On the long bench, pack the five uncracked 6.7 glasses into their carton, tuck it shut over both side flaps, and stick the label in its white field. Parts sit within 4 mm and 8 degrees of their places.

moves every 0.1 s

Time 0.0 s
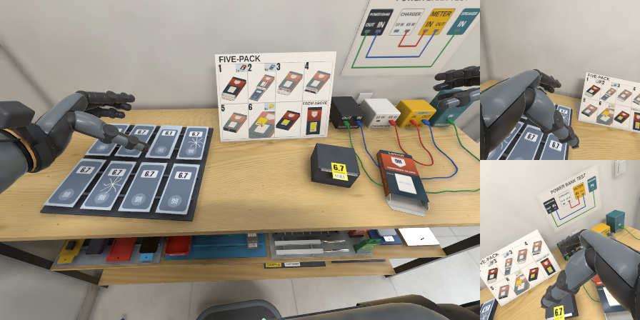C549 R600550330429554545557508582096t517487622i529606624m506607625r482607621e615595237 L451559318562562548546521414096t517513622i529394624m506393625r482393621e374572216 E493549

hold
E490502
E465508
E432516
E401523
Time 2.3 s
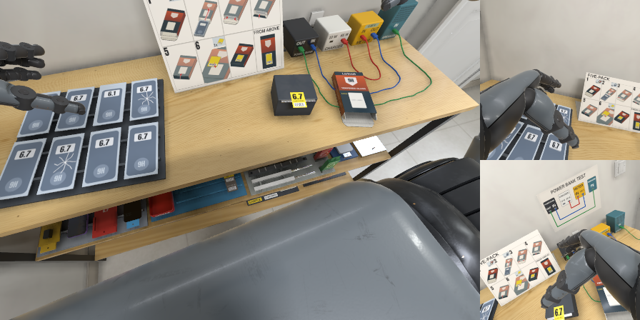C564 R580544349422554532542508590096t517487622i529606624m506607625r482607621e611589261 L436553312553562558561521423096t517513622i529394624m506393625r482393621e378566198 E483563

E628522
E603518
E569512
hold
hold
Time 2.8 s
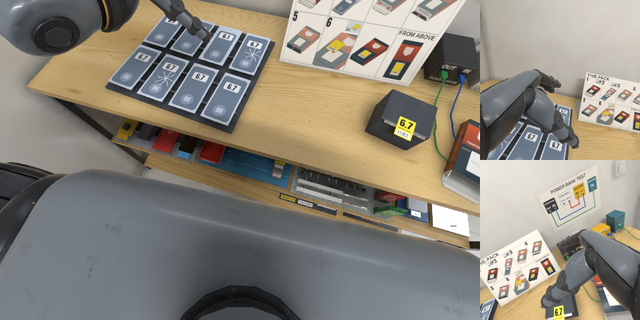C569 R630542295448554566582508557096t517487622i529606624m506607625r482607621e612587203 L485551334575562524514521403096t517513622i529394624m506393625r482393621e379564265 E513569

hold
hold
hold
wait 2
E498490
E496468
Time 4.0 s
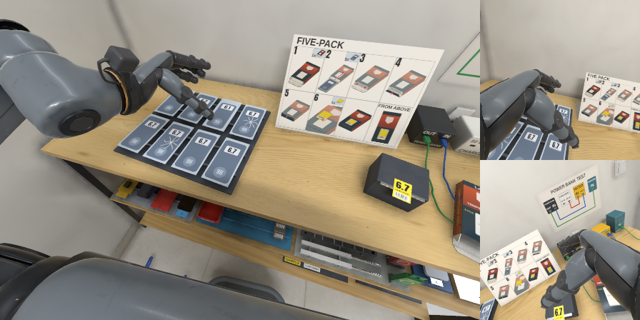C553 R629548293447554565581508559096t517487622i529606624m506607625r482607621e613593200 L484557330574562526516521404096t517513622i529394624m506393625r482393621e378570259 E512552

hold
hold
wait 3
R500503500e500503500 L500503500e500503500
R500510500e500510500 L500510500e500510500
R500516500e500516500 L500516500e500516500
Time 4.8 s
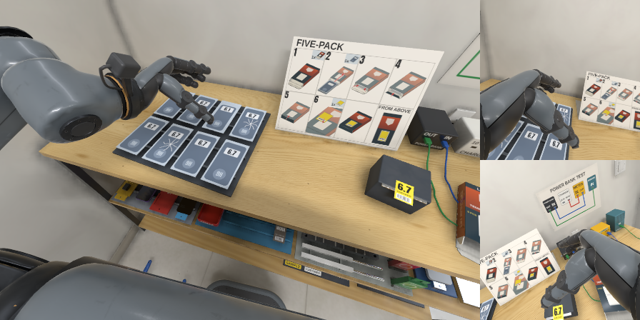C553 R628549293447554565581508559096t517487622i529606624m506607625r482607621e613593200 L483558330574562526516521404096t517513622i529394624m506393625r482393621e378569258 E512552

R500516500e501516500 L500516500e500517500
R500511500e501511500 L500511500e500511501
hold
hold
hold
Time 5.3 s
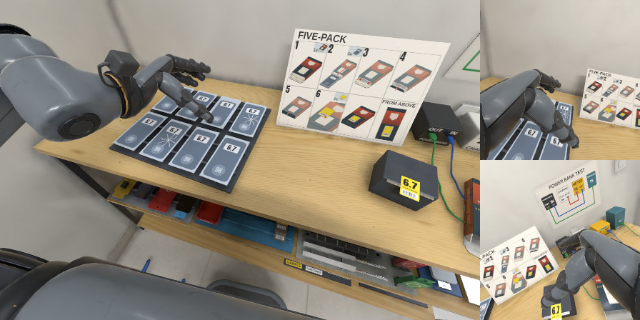C553 R628548293447554565581508559096t517487622i529606624m506607625r482607621e613593200 L483557330574562526516521404096t517513622i529394624m506393625r482393621e378570259 E512552

hold
L500500500 E498500
E484501
E461502
E441502
E438502
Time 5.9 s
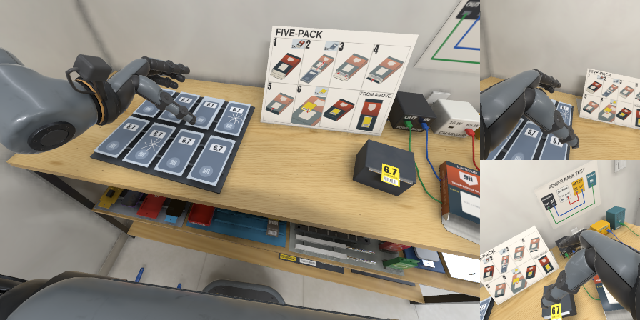C553 R619548309439554558572508568096t517487622i529606624m506607625r482607621e615593215 L471557327571562535528521406096t517513622i529394623m506393625r482393621e375570243 E505552

E455502
hold
hold
hold
hold
hold
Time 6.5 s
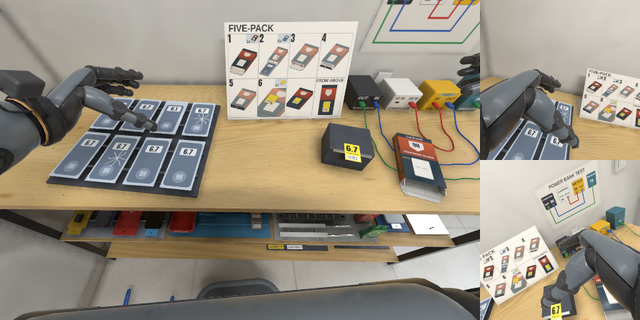C554 R605548326431554548561508579096t517487622i529606624m506607625r482607621e616593233 L455557321564562545542521412096t517513622i529394624m506393625r482393621e374570223 E496553

hold
B500500499
B500500492
B500500478
B500500461
R502500499 L502500500 B501500447
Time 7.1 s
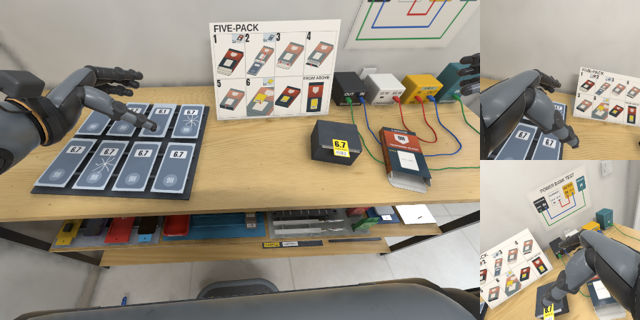C554 R605548326431554548561508579096t517487622i529606624m506607625r482607621e615593235 L455557321564562545542521412096t517513622i529394623m506393625r482393621e374570220 E496553

B501500437
R501500499 B500500430
B500500428
B501500430
L500499500 B501500435
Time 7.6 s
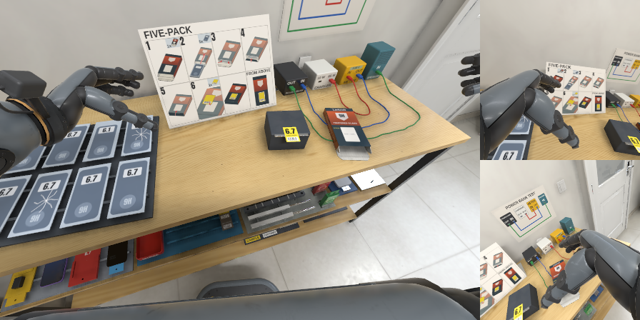C554 R605548326431554548561508579096t517487622i529606624m506607625r482607621e615593236 L455557321564562545542521412096t517513622i529394623m506393625r482393621e373570220 E496553

R500500501 L500500501 B500500442
B500500453
B500500468
R499500500 L499500499 B500500484
R497500502 L497500500 B496500497
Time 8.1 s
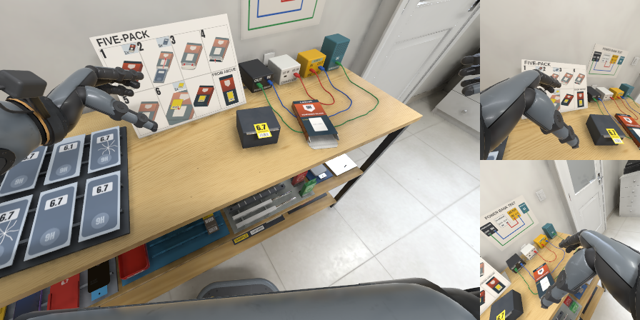C554 R605548326431554548561508579096t517487622i529606623m506607625r482607621e615593233 L455557321564562545542521412096t517513622i529394623m506393625r482393621e373569223 E496553

B484500501
B469500501
B455500500
B447500500
B444500500
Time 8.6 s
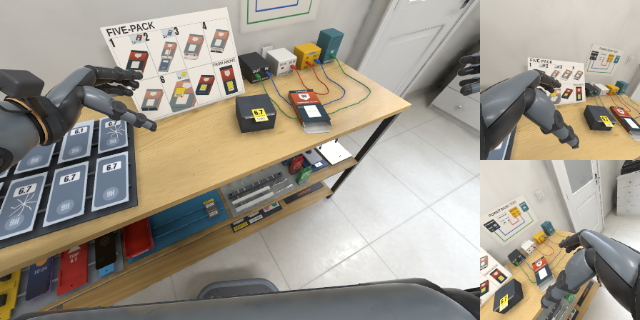C553 R605548326431554548561508579096t517487622i529606623m506607625r482607621e615593237 L455557321564562546542521412096t517513622i529394623m506393625r482393621e373570227 E496553

L500501501 B445500500
B452500500
B463500500
B478500500
B492500502
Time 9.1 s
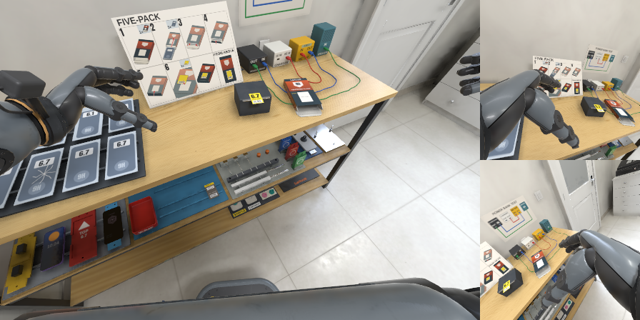C553 R605547327431554548561507579096t517487622i529606623m506607625r482607621e615593235 L455557321564562546542521412096t517513622i529394623m506393625r482393621e374570225 E496553

B500500510
B501500524
L499500500 B501500541
R498498497 B500500554
L498499498 B500500563
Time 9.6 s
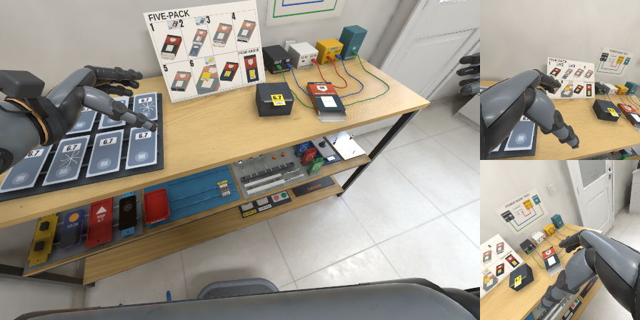C554 R604548326431554548561508579096t517487622i529606623m506607625r482607621e616593231 L455557321564562546542521412096t517513622i529394623m506393625r482393621e374570226 E496553

R499500502 B500500569
B500500573
B500500574
R499499499 L499500499 B500500572
L499500499 B500500567
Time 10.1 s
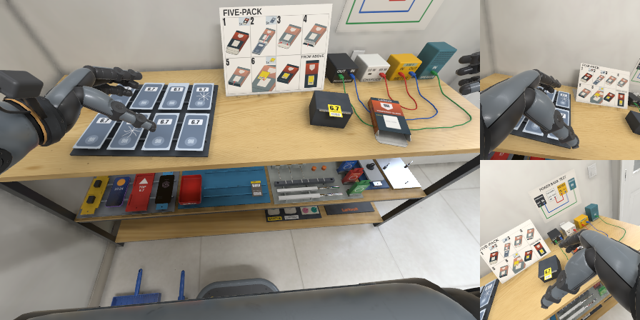C554 R604548327431554548561508579096t517487622i529606623m506607625r482607621e616593230 L455557321564562545542521412096t517513622i529394623m506393625r482393621e374570226 E496553

B500500559
B500500548
R501500499 L501500500 B500500535
R502500498 B500500521
L501500500 B502500507
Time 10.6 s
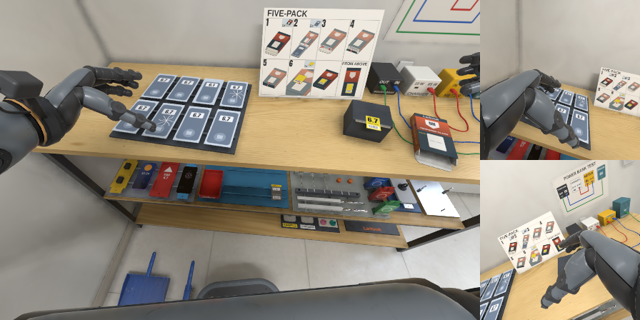C554 R604548326431554548561508579096t517487622i529606623m506607625r482607621e616593233 L455557321564562545542521412096t517513622i529394623m506393625r482393621e374570223 E496553

L502500500 B510500498
B524500493
L500501504 B539500491
B550499489
B556499488
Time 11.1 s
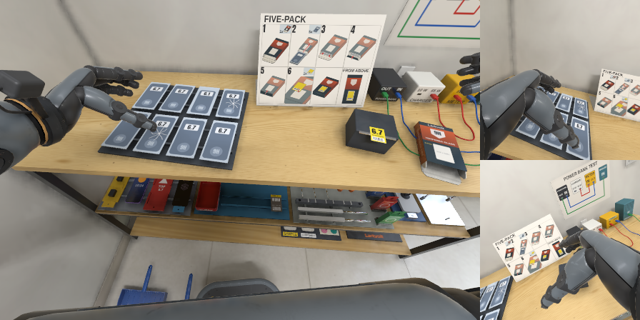C554 R605548326431554548561508579096t517487622i529606623m506607625r482607621e616593230 L455557321564562545542521412096t517513622i529394623m506393625r482393621e374570219 E496553

B559499488
B557499490
B550499490
B539500492
B524500496
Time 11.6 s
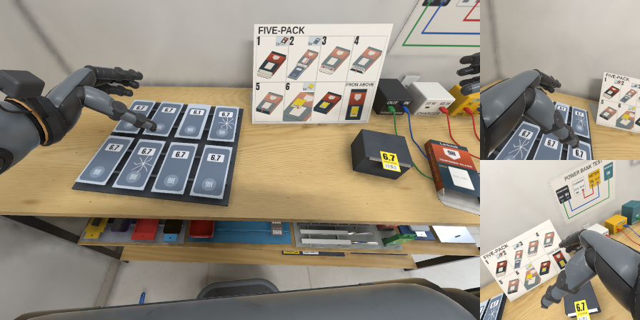C554 R604548326431554548561508579096t517487622i529606623m506607625r482607621e616593230 L455557321564562545542520412096t517513622i529394623m506393625r482393621e374570220 E496553

R501498494
hold
hold
hold
hold
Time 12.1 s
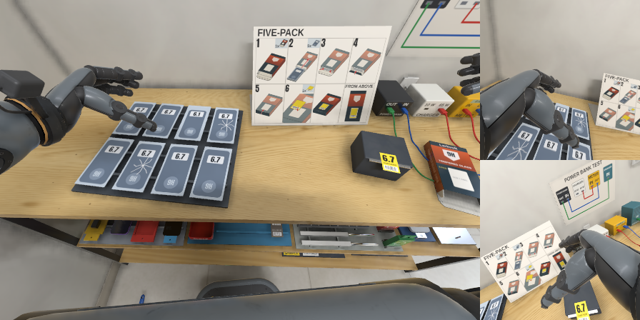C554 R605548326431554548561508579096t517487622i529606623m506607625r482607621e616593233 L455557321564562546542521412096t517513622i529394623m506393625r482393621e374570223 E496553

hold
hold
hold
Rt500499499i500502499
Rt500493497i501509496m500505498r500502499
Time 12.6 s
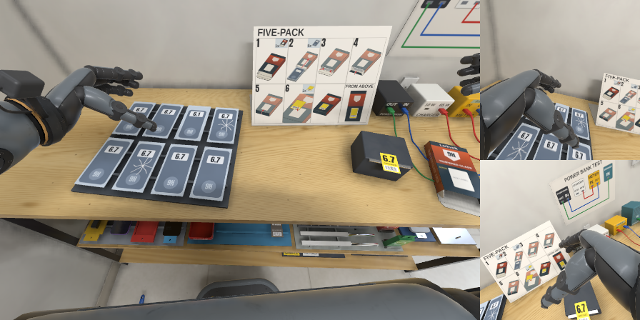C554 R605548326431554548561508579096t517487622i529606623m506607625r482607621e616593233 L455557321564562545542521412096t517513622i529394623m506393625r482393621e374570223 E496553

Rt500484492i502517491m500512493r499509495
Rt500480488i502522484m500520486r498516490
Rt500483487i502516487m500515488r498517488
Ri501510490m500510491
Ri501504495m500506495r499507494
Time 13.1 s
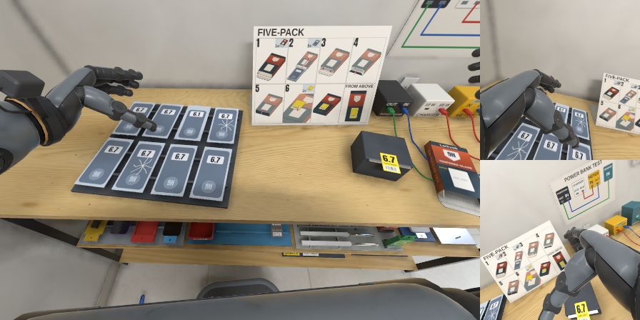C554 R605548326431554548561508579096t517464607i532629608m506628610r480626608e616593233 L455557321564562545542521412096t517513622i529394623m506393625r482393621e374570223 E496553

Rr499506495
hold
hold
Lr501511502
Lr504542495
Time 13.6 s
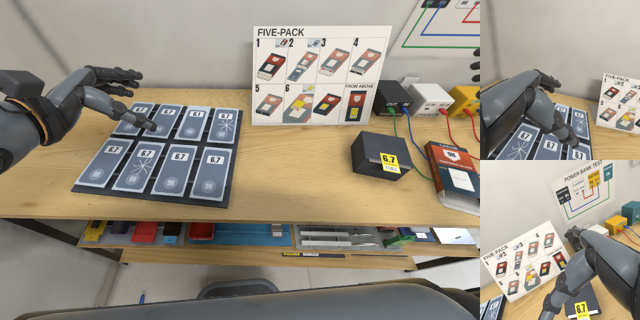C554 R605548326431554548561508579096t517464607i532630606m506631608r479631604e616593233 L455557321564562545542521412096t517513622i529394623m506393625r483400622e374570223 E496553

Lr505563468
Lr504551450
Lr501524457
hold
Lr500501493
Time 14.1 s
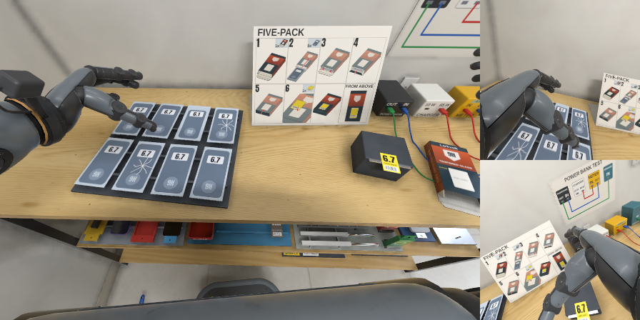C554 R605548326431554548561508579096t517464607i532630606m506631608r479631604e616593233 L455557321564562545542521412096t517513622i529394623m506393625r487461572e374570223 E496553

Rt500501500r500498501 Lr500499495
R500501501499501502500t500505504i499494505m500494505r501493506 L499501501499499498500t500499500r500499496
R499502504497502506500t500509509i499489510m500488510r501488510 L497501502497498496500t500491503i500504502m500505501r500500497
R499504507494503511500t500512509i499489509m500488510r501488509 L496502504495496493500t500497501i500502501m500503500r500500499
R498507510492504515500t500513508i499488509m500488509r501487509 L494503505493494489500t500492502i500503501m500504500r500500499
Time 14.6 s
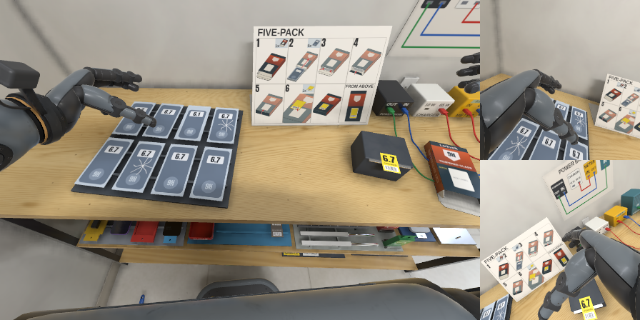C554 R604549328426548547562520576096t517474616i531619616m506619618r481618614e616592234 L454557322567559545548512413095t517508623i529397624m506397625r487460567e374570223 E496553

R498508513490506518500t500504502i500498501m500499500r501495503 L492504506490493486500t500501499i500501500m500501499
R498509515488507521500t500509504i500494502m500498499r500497502 L491505507488491484500t500502499
R498510515486508522500t500497498i500496502m500496502r500498501 L490506508487490483500t500504499
R498510515485509522500t500503500i500497502m500496503 L489507509487489481500
R498509514485510521500t500497498i500499502m500497503 L489507509487488481500
